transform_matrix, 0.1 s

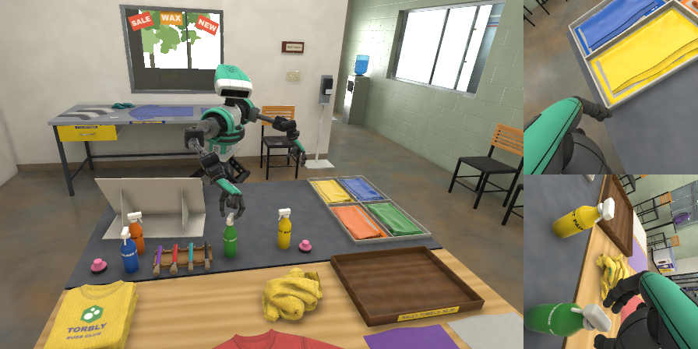R 374 -843 186, 3 -45 -89, 100 7 0, 36, tips 15 21 124, 23 72 125, 6 72 125, -10 40 67, -21 39 60. L 494 -106 141, -24 -26 -93, -83 -45 34, 96, tips 15 12 123, 23 -102 125, 6 -106 125, -10 -40 66, -22 -39 60. Base. Camera 739 -1774 806, -23 88 -41, 96 27 4
right matrix: -0.062 0.998 0.031 0.374 0.889 0.070 -0.453 -0.843 -0.454 0.000 -0.891 0.186; gripper: 0.036; thumb: 0.015 0.021 0.124; index: 0.023 0.072 0.125; middle: 0.006 0.072 0.125; ring: -0.010 0.040 0.067; little: -0.021 0.039 0.060
left matrix: 0.507 -0.828 -0.239 0.494 -0.855 -0.447 -0.264 -0.106 0.112 0.338 -0.934 0.141; gripper: 0.096; thumb: 0.015 0.012 0.123; index: 0.023 -0.102 0.125; middle: 0.006 -0.106 0.125; ring: -0.010 -0.040 0.066; little: -0.022 -0.039 0.060
base: 0.000 0.000 0.000

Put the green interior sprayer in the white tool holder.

right matrix: -0.062 0.998 0.033 0.374 0.889 0.070 -0.452 -0.843 -0.453 0.001 -0.891 0.179; gripper: 0.031; thumb: 0.015 0.026 0.123; index: 0.023 0.070 0.124; middle: 0.006 0.069 0.124; ring: -0.010 0.040 0.066
left thumb: 0.015 0.013 0.123; index: 0.024 -0.106 0.124; ring: -0.010 -0.040 0.067
